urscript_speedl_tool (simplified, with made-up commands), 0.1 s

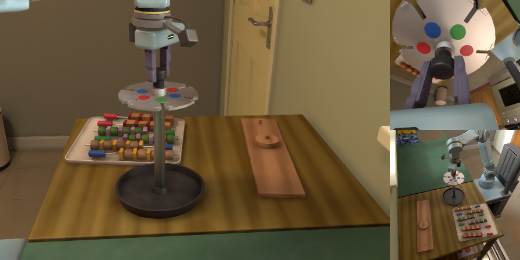R -74 237 755, -1 100 0, -52 0 -85, 31. Base. Camera 510, 1 42 91, 100 -2 0

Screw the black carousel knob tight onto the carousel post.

speedl(in_tool([-0.027, -0.002, 0.000, 0.01, -0.02, 1.86]), a=5)
rq_move(166)
set_base([0.000, 0.000, 0.00])
